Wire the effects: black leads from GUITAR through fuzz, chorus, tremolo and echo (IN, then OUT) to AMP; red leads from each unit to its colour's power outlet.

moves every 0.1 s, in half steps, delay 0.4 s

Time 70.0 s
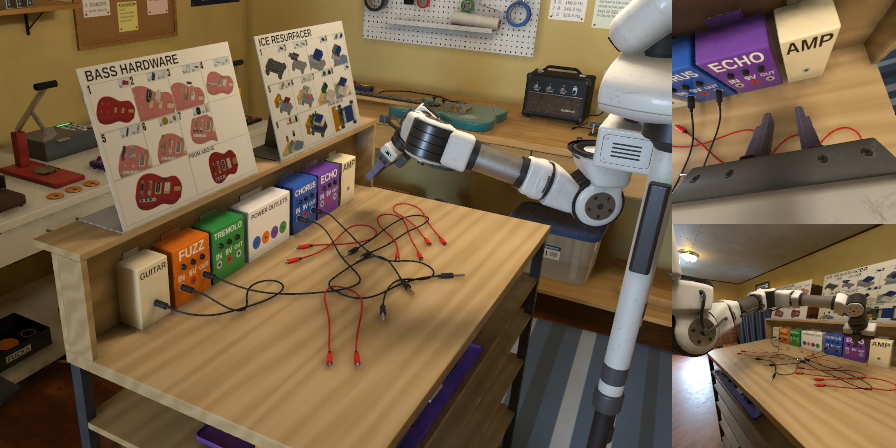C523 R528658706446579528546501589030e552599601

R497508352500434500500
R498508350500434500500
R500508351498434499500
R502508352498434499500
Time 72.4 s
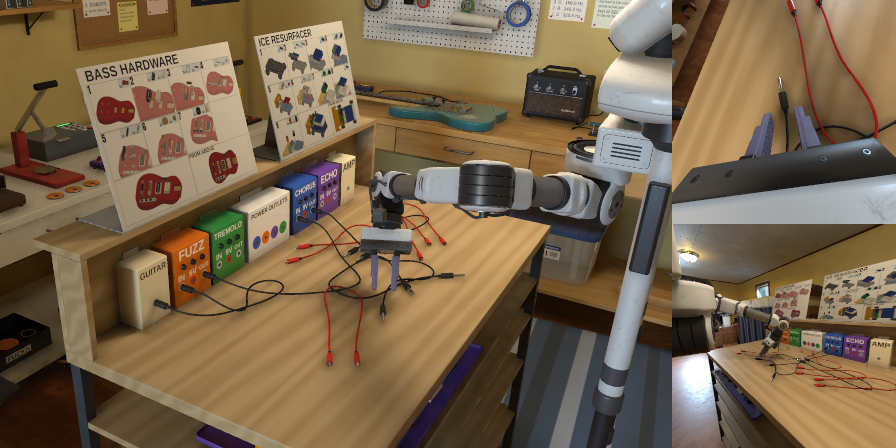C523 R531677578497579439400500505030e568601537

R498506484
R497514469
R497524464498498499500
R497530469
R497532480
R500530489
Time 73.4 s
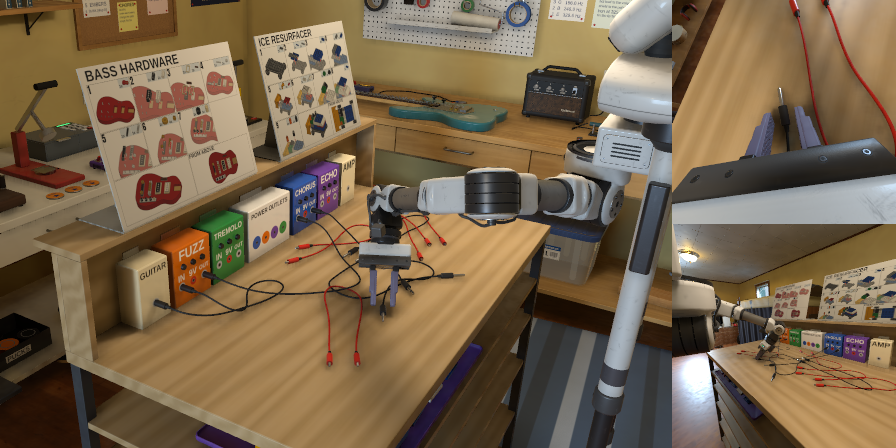C523 R530684570498578438400500504030e570604533

hold
hold
hold
hold
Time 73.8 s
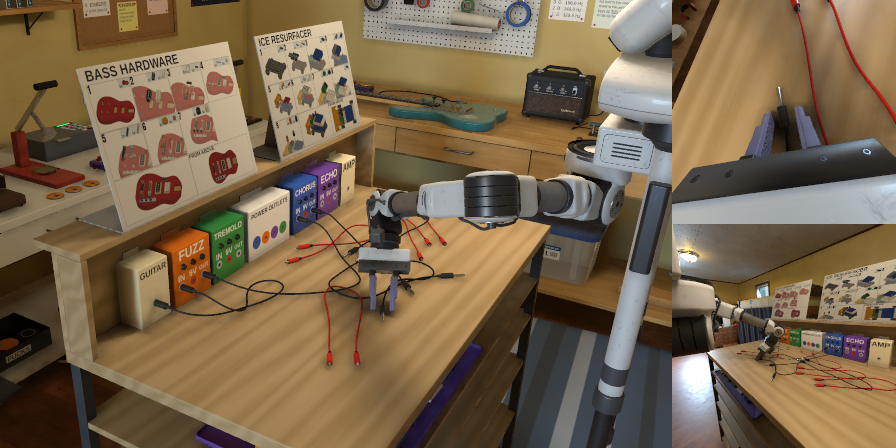C523 R530686570498578438400501504030e570605533

hold
hold
hold
hold
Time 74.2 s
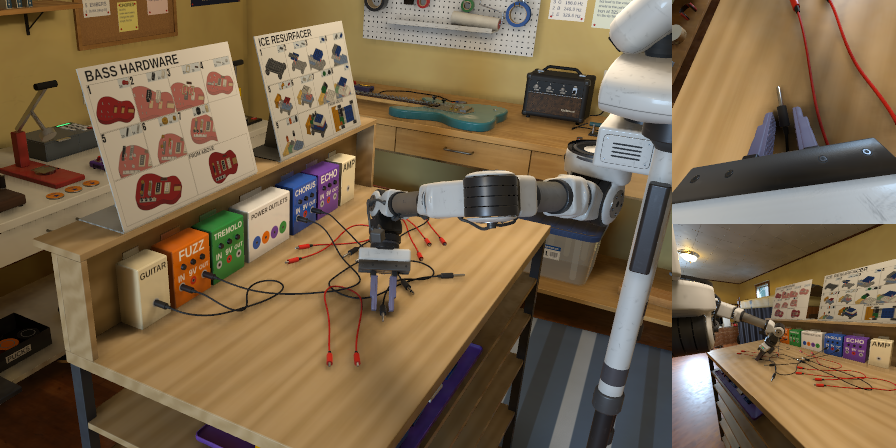C523 R530686570498578438400500504018e570605533

hold
R500486500
R498462499503502499500
R484430502500512500500
R465412505500526500500
R442436511500546500500
R421470513500562500500
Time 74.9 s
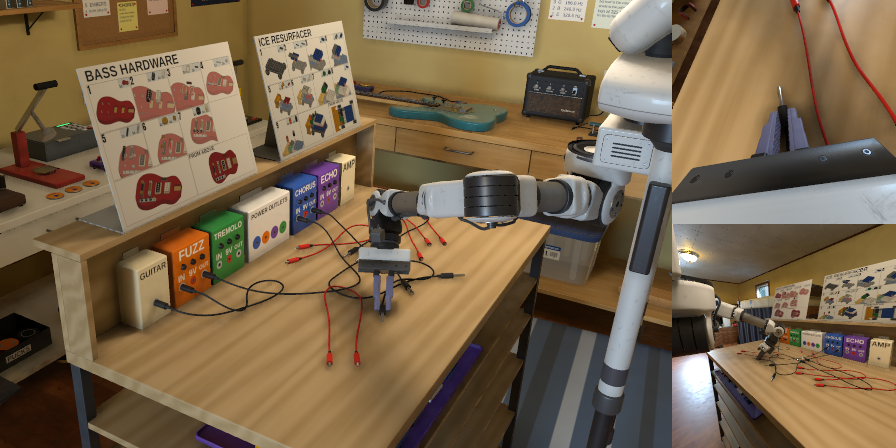C523 R530685570498578438400500504012e570604533

R410492515499570502500
R408496519501572503500e513516477
R410496520501572503500e516536466
R412498521501572503500e517532468
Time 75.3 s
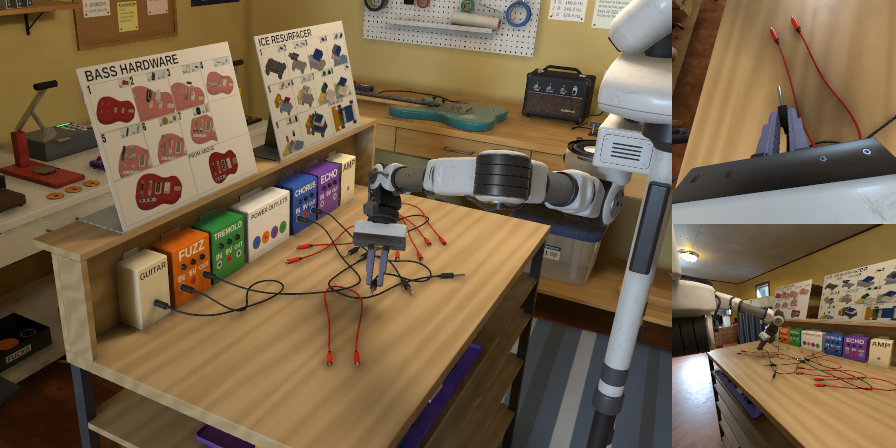C523 R523670571486579440403501523012e574595533

R412498521501572503500
R415498524502572501500
R416498522502572501500
R417498525502572501500
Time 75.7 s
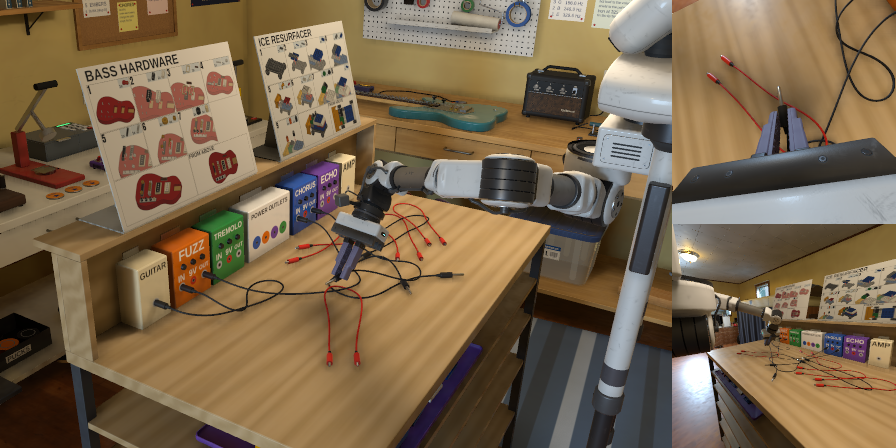C523 R504669575458579455427500568012e576597529

R417498523501572503500
R419498524501572503500
R424498523502570501500
R428500523502566501500
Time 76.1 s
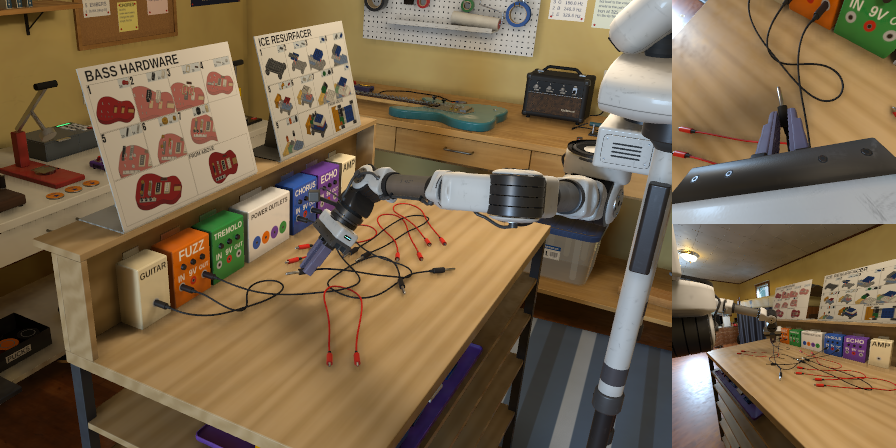C523 R486668579442579482471500596012e579601525

R429522527501552503500
R427550531501534503500
R441550528499518502500
R461530521
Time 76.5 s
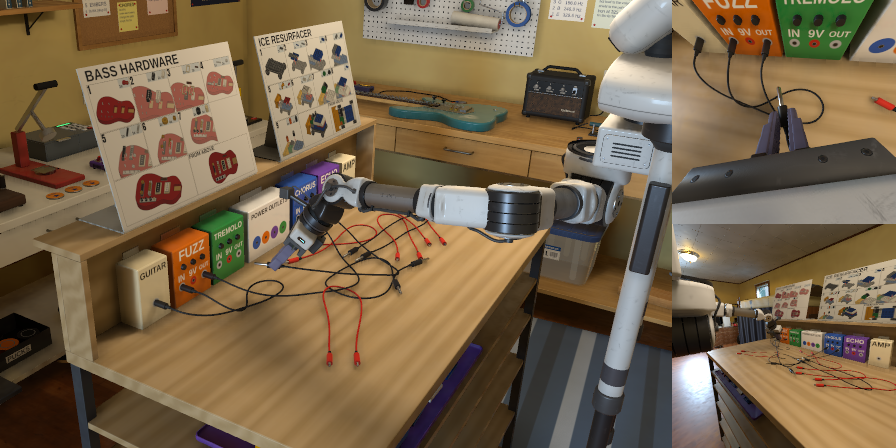C523 R469668584441579514522500597012e577608525

R480508511
R491504507500500500500
R494504504
R494502504
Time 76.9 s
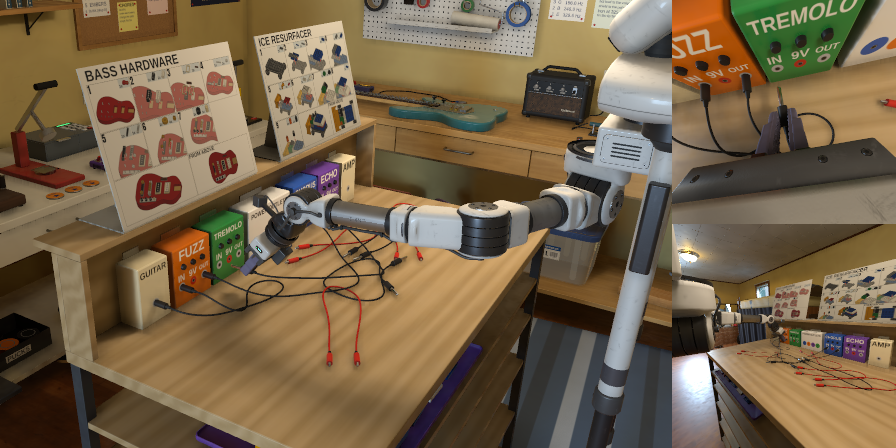C523 R455675590447579531549499587012e567621533

hold
hold
hold
hold
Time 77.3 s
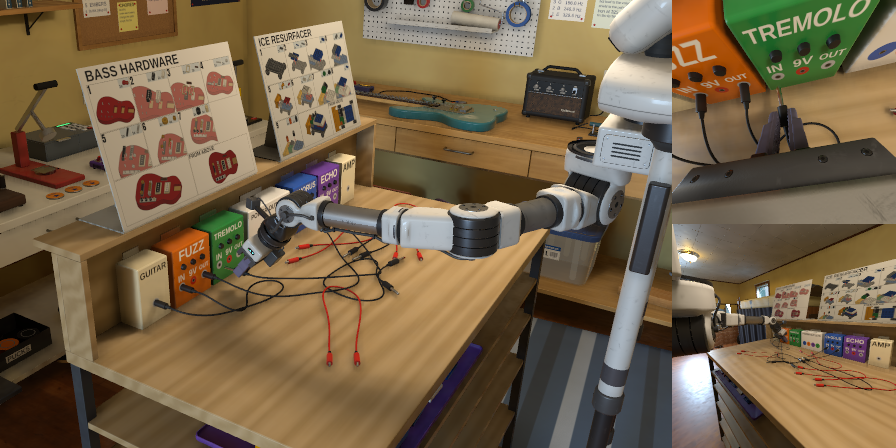C523 R451677592446579531549499587012e565622536

R496500505
R492500510498500499500
R490500509
R489500506
R489500506
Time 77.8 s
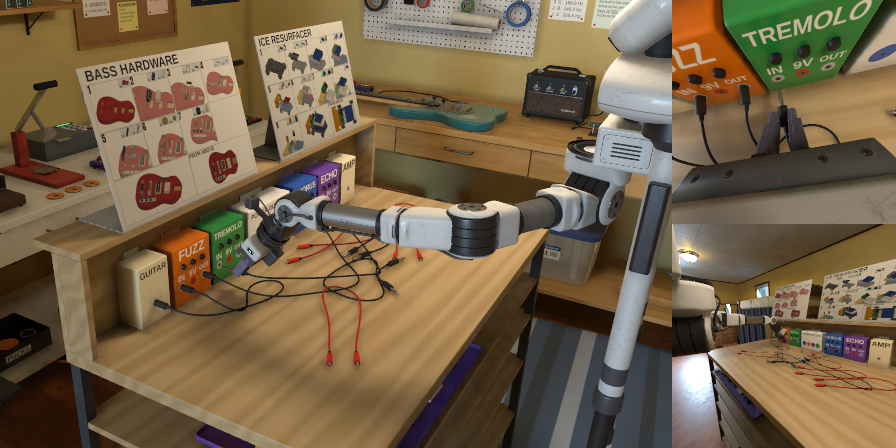C523 R451677592446579531549499587012e564623537

R490500504
R494500504
hold
hold
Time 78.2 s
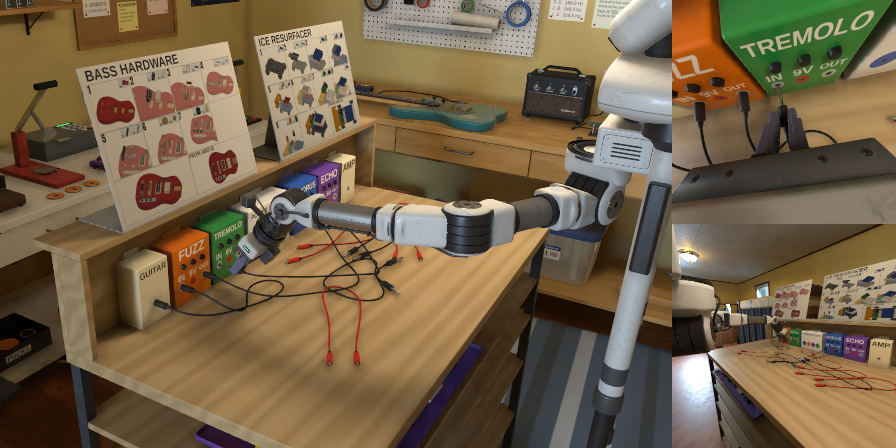C523 R449677594447579530549500587012e562623540

hold
R490500504
R481500510
R478500513
R478500513499500502500
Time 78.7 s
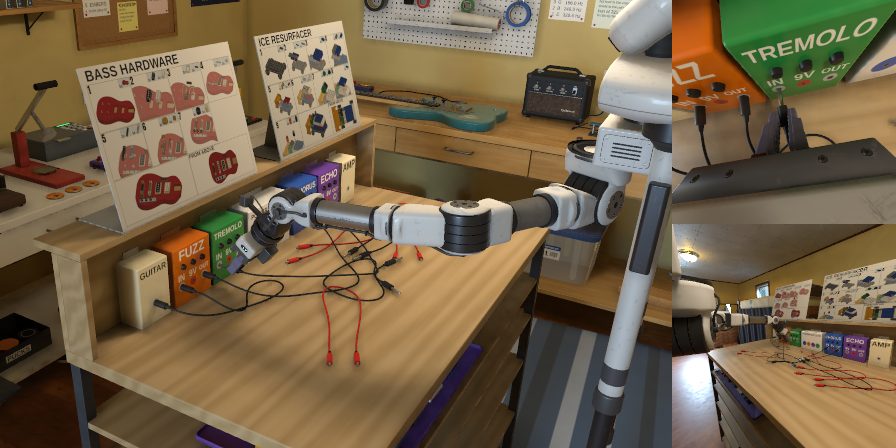C523 R448677595447579530549500587012e562623541

R475500514
R472500515
R472500517
R478500513
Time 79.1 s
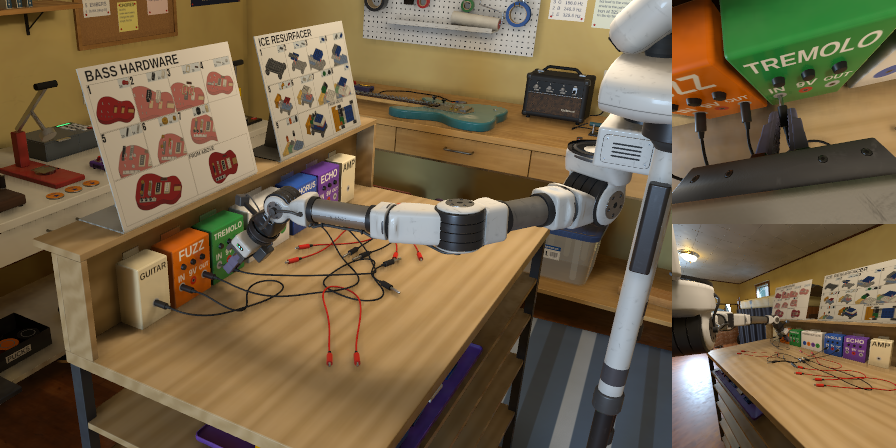C523 R445677596447579530549500587012e559623544

R484500508
hold
R491500505
R499500502
